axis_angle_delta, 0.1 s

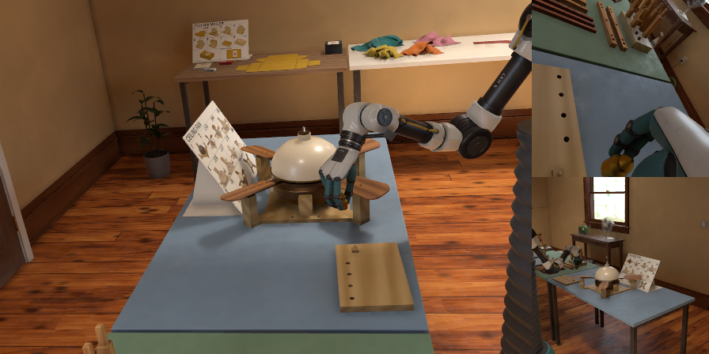R 535 -285 908, 1 1 -100, 92 39 1, 18, tips 15 31 124, 24 65 125, 6 63 124, -10 41 56, -22 41 51. Base. Camera 1140 863 1524, -31 -87 -38, -93 37 -9

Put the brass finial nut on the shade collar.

position: -1.0 -5.9 2.2; rotation: -0.01 0.04 -1.00 14.1; gripper: 0.3; thumb: 0.1 1.1 -0.3; index: -0.1 -0.7 -0.2; middle: 0.0 -0.4 -0.1; ring: 0.0 0.2 -0.1; little: 0.0 0.0 -0.1
base: 0.0 0.0 0.0
